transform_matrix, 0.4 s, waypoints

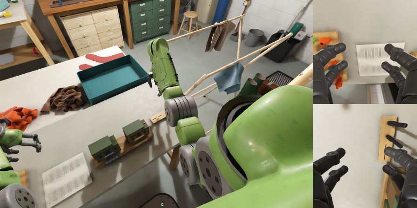R 586 -365 1019, 1 0 -100, -100 0 -1, 66, tips 19 -41 147, 18 41 147, -18 42 146, -18 -41 147. L 580 293 1019, 0 0 -100, -9 -100 0, 66, tips 18 41 147, 18 -41 147, -18 -41 146, -18 41 146. Base. Camera 98 -41 1620, 52 -34 -78, -54 -84 0
right matrix: 0.002 -1.000 0.006 0.586 -1.000 -0.002 0.001 -0.365 -0.001 -0.006 -1.000 1.019; gripper: 0.066; thumb: 0.019 -0.041 0.147; index: 0.018 0.041 0.147; middle: -0.018 0.042 0.146; ring: -0.018 -0.041 0.147
left matrix: 0.996 -0.086 0.004 0.580 -0.086 -0.996 0.001 0.293 0.004 -0.001 -1.000 1.019; gripper: 0.066; thumb: 0.018 0.041 0.147; index: 0.018 -0.041 0.147; middle: -0.018 -0.041 0.146; ring: -0.018 0.041 0.146
base: 0.000 0.000 0.000

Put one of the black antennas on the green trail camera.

right matrix: 0.002 -1.000 0.004 0.589 -1.000 -0.002 -0.002 -0.363 0.002 -0.004 -1.000 1.019; thumb: 0.019 -0.040 0.147
left matrix: 0.996 -0.086 0.001 0.583 -0.086 -0.996 -0.002 0.296 0.002 0.002 -1.000 1.017; index: 0.018 -0.041 0.146; ring: -0.018 0.042 0.146
base: -0.025 -0.024 0.000
